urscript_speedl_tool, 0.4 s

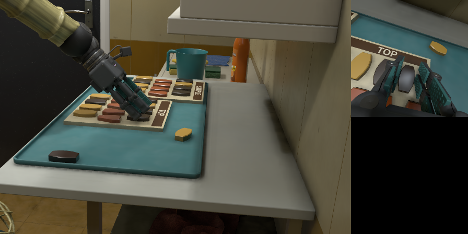R -76 343 1083, 71 70 -5, -8 0 -100, 34. Camera 390, 1 32 95, 100 -5 0

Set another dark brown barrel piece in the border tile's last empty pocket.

speedl(in_tool([0.003, 0.001, -0.003, 0.00, 0.00, 0.00]), a=5)
rq_move(143)
